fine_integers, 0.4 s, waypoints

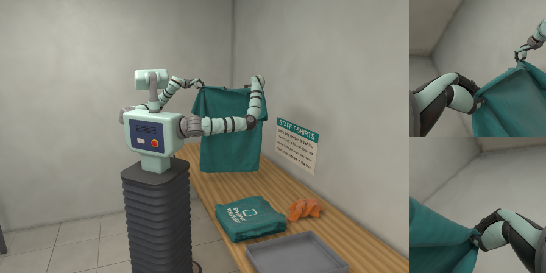R 616 -430 697, 69 8 -72, 72 1 69, 0, tips 14 36 102, 18 46 105, 3 43 103. L 423 -89 697, 56 -46 -68, -70 17 -69, 0, tips 13 -39 102, 19 -47 105, 4 -46 103. Base. Camera -1220 -933 960, 85 43 -31, 45 -89 -1
61583,-42980,69683,17575,18319,7972,0,1370,3615,10249,1754,4627,10527,309,4344,10326,42277,-8860,69660,-15175,22250,-11208,0,1346,-3898,10156,1942,-4675,10485,396,-4594,10346,0,0,0

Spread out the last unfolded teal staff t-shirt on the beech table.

61155,-46711,68457,17259,17762,8063,1,1508,5049,9542,1657,3219,9905,380,4053,10226,38846,-14471,68440,-14572,22200,-11791,0,1478,-5064,9617,1707,-3548,9975,410,-4252,10200,-9,-13,2
